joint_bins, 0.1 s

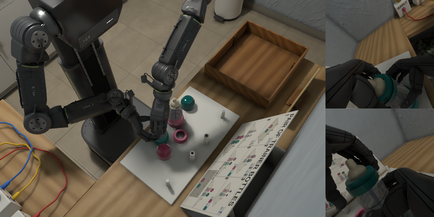R joints 9 35 -61 114 -50 -66 164, 465 -93 85, 76 55 -34, 59 -81 0, 51, tips 12 8 105, 18 71 105, 4 72 105, -10 71 102, -23 67 92. L joints 96 13 -120 98 68 -29 36, 468 -88 136, 0 2 -100, -43 90 2, 71, tips 13 3 104, 18 -81 105, 4 -81 105, -11 -82 102, -23 -82 89. Torso joints 799. Base. Camera 863 -430 1074, -38 36 -85, 76 65 -6

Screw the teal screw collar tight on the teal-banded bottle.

128 128 128 128 128 128 128 114 128 128 128 128 128 128 128 128 128 128 128 128 128 128 128 122 123 135 132 112 95 168 225 128 128 128 128 128 128 128 128 128 128 128 128 128 128 128 128 128 128 128
